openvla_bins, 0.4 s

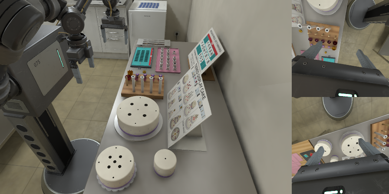R -251 -104 736, 0 75 66, 18 -65 74, 110. L -167 -308 962, -1 77 64, -98 -12 12, 110. Base. Camera 1579, 0 -75 -66

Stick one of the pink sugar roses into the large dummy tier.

128 128 128 128 128 128 255 128 125 129 132 129 126 255 128 128 128
